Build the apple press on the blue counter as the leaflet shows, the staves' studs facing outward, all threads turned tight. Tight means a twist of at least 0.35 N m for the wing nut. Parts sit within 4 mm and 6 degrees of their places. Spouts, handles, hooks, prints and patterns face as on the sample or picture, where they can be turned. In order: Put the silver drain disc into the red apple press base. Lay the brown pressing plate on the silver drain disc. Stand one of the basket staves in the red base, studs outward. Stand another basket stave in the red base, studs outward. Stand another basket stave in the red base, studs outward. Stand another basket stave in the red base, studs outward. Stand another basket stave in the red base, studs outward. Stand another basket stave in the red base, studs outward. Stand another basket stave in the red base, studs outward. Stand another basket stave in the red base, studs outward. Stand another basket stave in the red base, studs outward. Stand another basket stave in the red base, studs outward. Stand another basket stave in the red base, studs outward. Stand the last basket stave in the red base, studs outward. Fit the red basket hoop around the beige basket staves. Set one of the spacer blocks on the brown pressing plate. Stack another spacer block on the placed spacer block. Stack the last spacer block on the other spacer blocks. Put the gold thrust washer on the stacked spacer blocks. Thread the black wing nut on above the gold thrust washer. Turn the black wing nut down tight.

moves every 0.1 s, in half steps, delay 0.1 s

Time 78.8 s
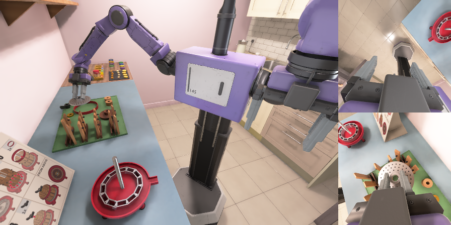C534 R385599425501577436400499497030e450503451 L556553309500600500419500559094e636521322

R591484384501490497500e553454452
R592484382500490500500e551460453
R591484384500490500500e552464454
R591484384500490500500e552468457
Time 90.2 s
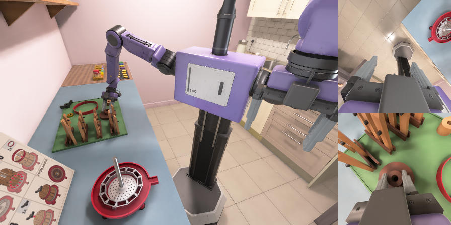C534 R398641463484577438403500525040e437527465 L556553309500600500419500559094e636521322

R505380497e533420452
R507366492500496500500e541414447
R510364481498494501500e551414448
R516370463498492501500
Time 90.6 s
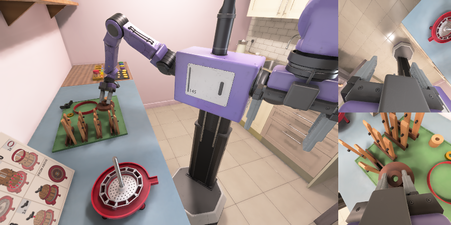C534 R399623462485577438403500524040e441516459 L556553309500600500419500559094e636521322

R525378447497490499500
R534392426499490498500
R542410407499490498500e574432431
R549432392500490500500e575442425
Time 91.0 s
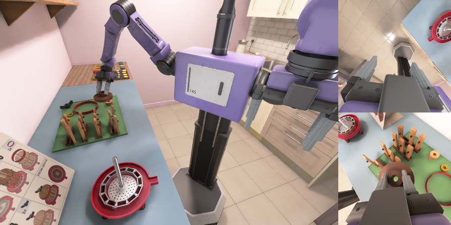C534 R403604453488577437402500519040e451503449 L556553309500600500419500559094e636521322

R553450383498490501500e573454422
R556466376500490500500e571470410
R557476374499490498500e571480410
R559482373499490498500e573484418
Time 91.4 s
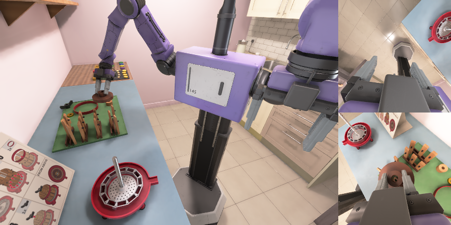C534 R413595431491577437401500513040e467493432 L556553309500600500419500559094e636521322

R559484373497490499500e578484435
R559482373497492499500e582484447
R557482374498492501500e585488452
R559482373500492500500e587492458
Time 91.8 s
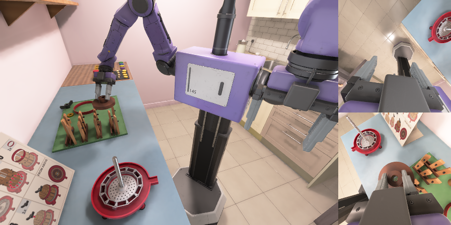C534 R421593413494577436400500509040e476491423 L556553309500600500419500559094e636521322

R559484373500490500500
R559484373499490498500
R557482374497490499500
R557482374497490499500e564496499
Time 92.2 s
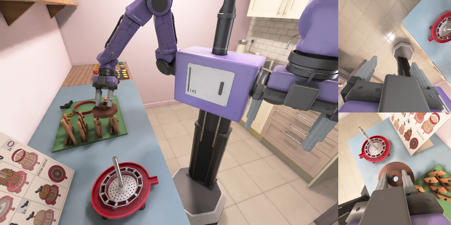C534 R431590392497577437400500504040e491490417 L556553309500600500419500559094e636521322

R557482374498490501500e551490517
R559482373500492500500e534488527
R558482371500492500500e515484535
R558482371497492499500e496486537
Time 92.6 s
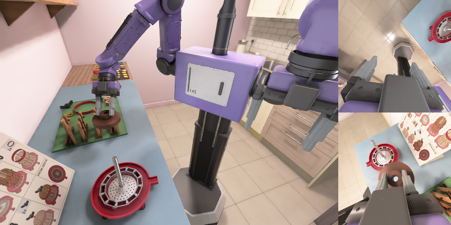C534 R440587371500577437400500500040e501489418 L556553309500600500419500559094e636521322

R558480371497490499500e485490527
R558478371497490499500e480496514
R558480371497490499500e478500498
R558486371497490499500e475508484
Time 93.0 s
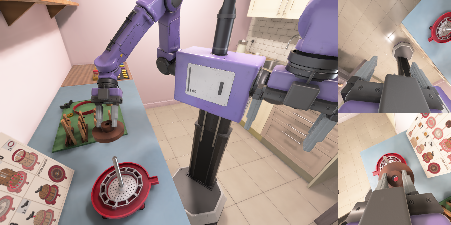C534 R450584348504577437400500494040e499488421 L556553309500600500419500559094e636521322

R556496376497492499500e466512476
R544516404498494501500e461516472
R529532438498496501500e459516472
R512532473e469512481
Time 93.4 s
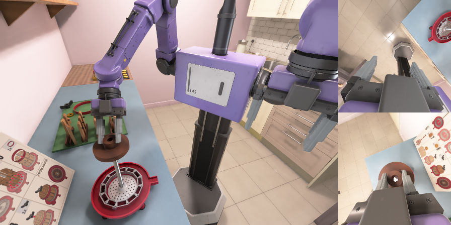C534 R458586331506577437401500490040e494490417 L557553309500600500419500559094e636521322

Re481508490
hold
hold
R502498499
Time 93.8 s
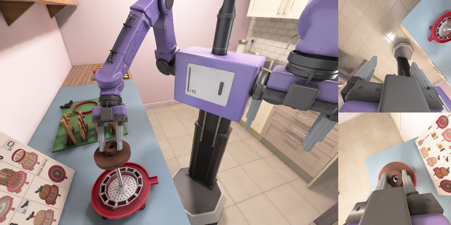C534 R459589330507577436401500490040e492491416 L556553309500600500419500559094e636521322

hold
hold
R500504500
R500510500499500498500
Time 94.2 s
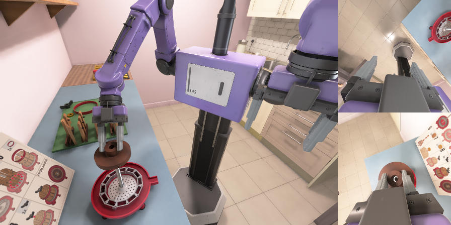C534 R459589330506577436401500490040e492491416 L556553309500600500419500559094e636521322

R500518500
R500524500
R500544500
R500566500e457524476
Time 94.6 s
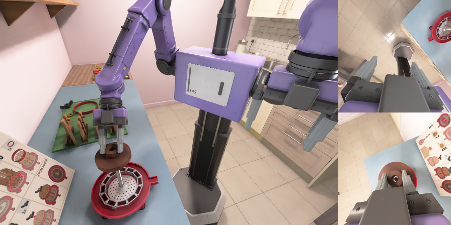C534 R459592330507576436401500490040e489491415 L556553309500600500419500559094e636521322

R500582500e446532469
R498588501e447538463
R498588501
R499588503
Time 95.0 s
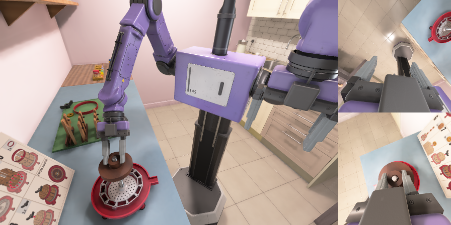C534 R459607329507576436401501490040e479498409 L556553309500600500419500559094e636521322

R501586502
R501588502
R501588502
R501584502
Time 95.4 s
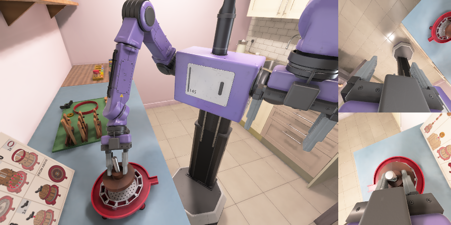C534 R459620329507576436401501489040e476504403 L556553309500600500419500559094e636521322

R501564502
R501540502
hold
hold
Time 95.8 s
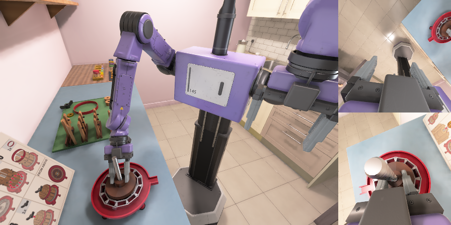C534 R459630329507576436401500490040e475513395 L556553309500600500419500559094e636521322

hold
hold
hold
R500500500500500500516
hold
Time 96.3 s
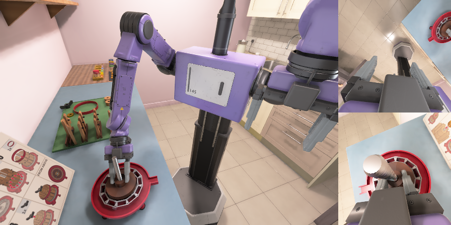C534 R459630330507576436401500490048e475513395 L557553309500600500419500559094e636521322

hold
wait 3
R498476505503498501500
R496454518507498501500
R485442550514498501500
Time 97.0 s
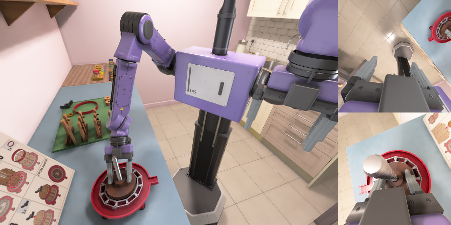C534 R459629330507577436401500489056e475510397 L556553309500600500419500559094e636521322

R475448585520496503484
R463462613524496502500
R458472625527494503500e520452548
R456480630529494502500e537462532
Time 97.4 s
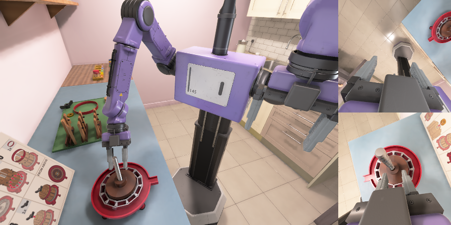C534 R454620343507583445401500487040e475501408 L557553309500600500419500559094e636521322

R458482629530494504500e548468519
R459482631530494504500e548474512
R459482631528496505500e545480507
R456482633528496505500
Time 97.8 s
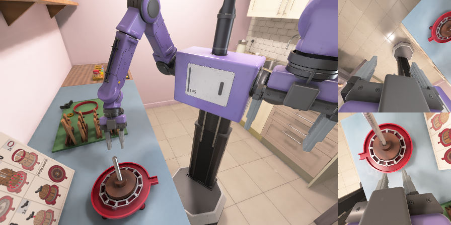C534 R447617364507591459401500484040e482496411 L557553309500600500419500559094e636521322

R456482633528496505500
R455480631531494506500
R456480630531494506500e526498492
R456480630529494507500e521502488
